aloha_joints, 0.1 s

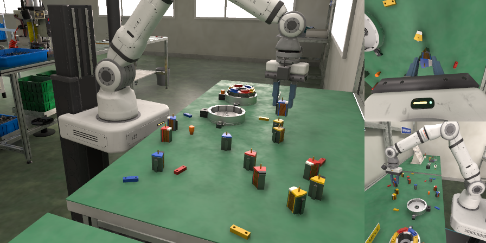R joints -12 30 89 -1 61 -79, 626 115 120, 0 -1 -100, 100 1 0, 33. Torso joints 444. Base. Camera 848 -797 389, -50 79 -35, 84 54 1
[-0.203, 0.530, 1.549, -0.009, 1.060, -1.375, 0.30, 0.444, 0.000, 0.000, 0.000]

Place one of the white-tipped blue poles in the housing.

[-0.241, 0.408, 1.745, -0.006, 0.990, -1.731, 0.00, 0.444, 0.000, 0.000, 0.000]
